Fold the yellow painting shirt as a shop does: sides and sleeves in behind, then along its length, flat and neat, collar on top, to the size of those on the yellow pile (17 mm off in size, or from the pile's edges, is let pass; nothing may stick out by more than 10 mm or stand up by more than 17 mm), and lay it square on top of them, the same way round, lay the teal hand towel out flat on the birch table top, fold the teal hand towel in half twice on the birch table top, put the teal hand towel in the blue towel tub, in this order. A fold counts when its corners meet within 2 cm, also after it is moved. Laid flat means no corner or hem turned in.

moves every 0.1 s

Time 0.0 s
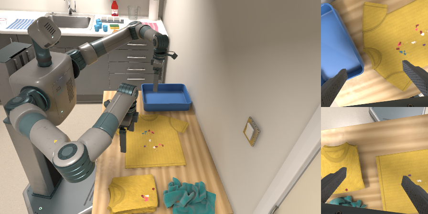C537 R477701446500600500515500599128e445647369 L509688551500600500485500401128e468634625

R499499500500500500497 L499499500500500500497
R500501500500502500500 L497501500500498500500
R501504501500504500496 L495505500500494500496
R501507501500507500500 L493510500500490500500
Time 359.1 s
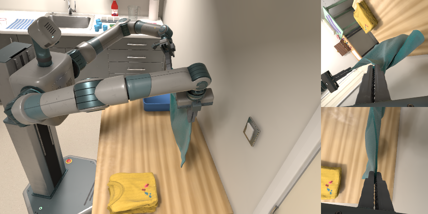C537 R544657437510594532598486511003e453609404 L525657536513548413539578549003e449638645

R504498493 L503498493487489514500e498506503
R504498493500501499500 L502498493487489515500e498509504
R503498494 L502497493487490515500e499509503
R503498493500500499500 L502498493487490516500
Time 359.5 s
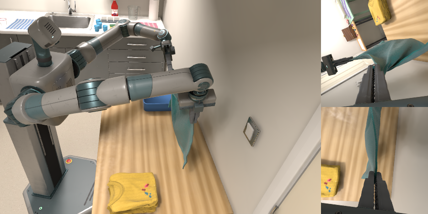C537 R545656435511594531598485511003e454610406 L526656534517537409518590540003e447640647

R503499494499500499500 L502498494488490516500
R503499494 L502498494488490516500
R502499495 L502498495488490516500
R502498494500500499500 L501498495488491516500
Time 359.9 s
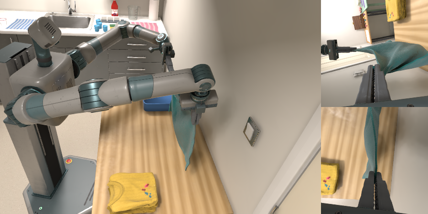C537 R547656434512594531598485511003e456612407 L527656533521528406495596528003e446643648

R502498495 L501498495488491516500
R502498495 L502498495488491517500
R502499495 L502498495488491517500
R502499495499500499500 L501498495489491517500
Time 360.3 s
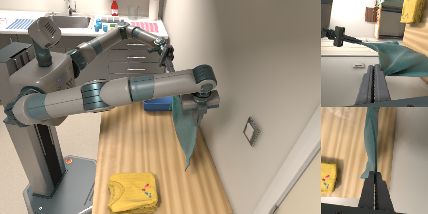C537 R549656432512594531598484511003e457613409 L528656531526520406473595513003e445645649

R502499496 L501498496489492517500
R501499496 L500498496490493515500
L500498497493495511500
hold
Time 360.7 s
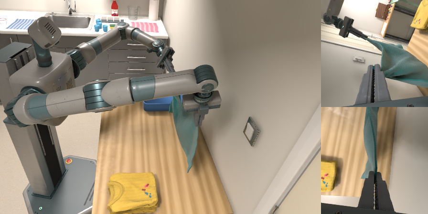C537 R550656431513595530598483511003e458614410 L529656530531515406457590500003e444646650

hold
hold
hold
hold
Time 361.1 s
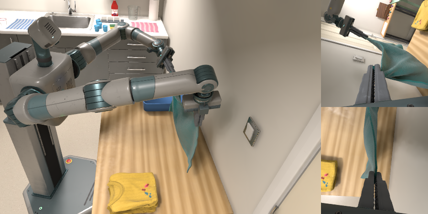C537 R550656431513595530598483511003e458614411 L529656530531515406456590500003e444646650

hold
R496499499 L498498499
hold
hold
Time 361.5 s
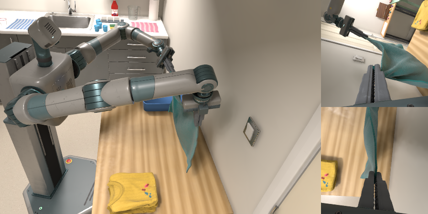C537 R549655431513595530598483511003e458614410 L529655530531515406456590500003e444646650

R497499499
hold
hold
hold
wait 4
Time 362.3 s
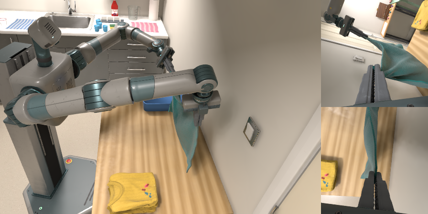C537 R549655431513595530598483511003e458614410 L529655530531515406456590500003e444646650

R499499498 L499499497496497506500
R500499497 L500498496492494513500
R500499497 L501498496489492518500
R500499497 L501498497488491519500
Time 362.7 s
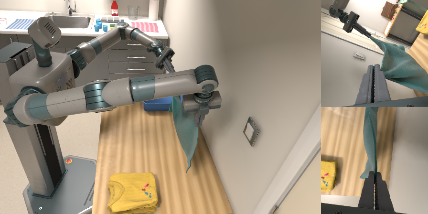C537 R550655430513595530598484511003e459615411 L529655529534512407446584491003e444646650

R500499497500500499500 L500498497488491519500
R500499497 L500498497489492519500
R500499497 L500498497489492519500
R500499497 L501499497489492519500
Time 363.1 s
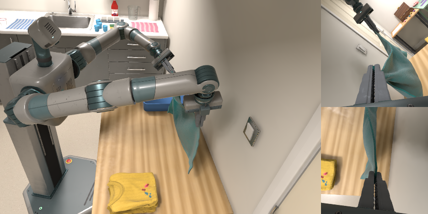C537 R551655430513595530598483511003e460616412 L530655528541509409430567475003e443646651

R500499498 L501499498489491520500
R500500498 L500499498489492520500
L500498499489492520500
R499499498 L500499498489492520500
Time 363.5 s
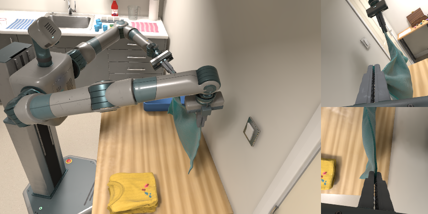C537 R552655429513595530598483511003e461617415 L531655528548508413419544460003e442644651

R498499499 L500498499490491519500
L500499499490491519500
R498500500 L499498500490491520500
L499498499490492520500
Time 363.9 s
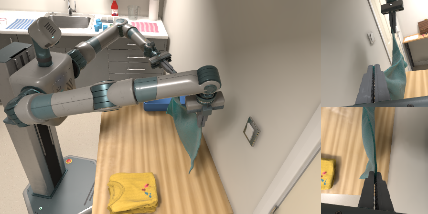C537 R552655429513595530598483511003e463619417 L531655528555510417417518448003e442640651

L499499500490491520500
R497500500 L500499501490491520500
R496500501 L499499501490491520500
R496500501 L499499501490491520500
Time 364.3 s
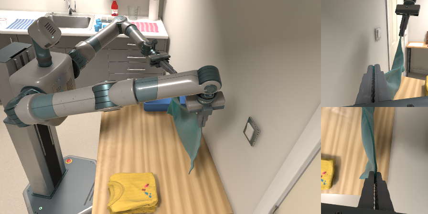C537 R553655429513595530598483511003e463619419 L531655528560515421422492438003e441635650

R496500501 L499499501491490519500
R496500502 L499499501491490519500
R496501502 L498500502491490520500
R496500503 L498499503491490520500e501487494
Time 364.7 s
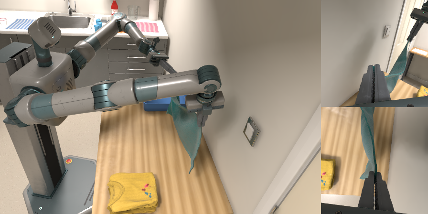C537 R552655430513595530598483511003e463618417 L532655529565522427434467432003e440630648

R495500503 L498499503491489520500
R495500503 L498499503492489519500e505499497
R495500503 L498499503492489519500e506504498
R495500503501500500500 L497500504492488519500
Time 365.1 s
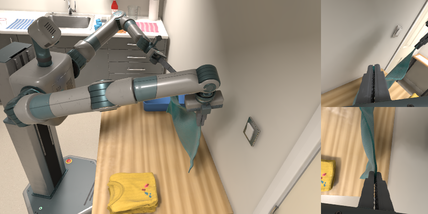C537 R552655431513595530598483511003e461616415 L531655530568531433454447429003e440628647

R495501505501500501500 L497500505492488519500
R494501505 L497500505492488519500
R494501505 L497499505493487519500
R493500505 L497500505493487519500
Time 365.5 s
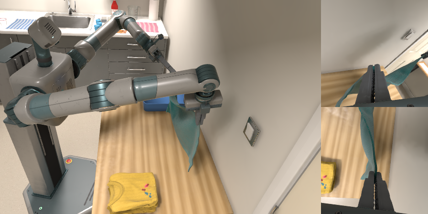C537 R551656433512594530598484511003e460616414 L531656533569541440478432430003e441626646

R493500505501500500500 L496499505494486519500
R494500505501500501500 L496500506494486519500
R494500506 L496500507494486518500
R493501508501499501500 L496500507494486518500e503483490
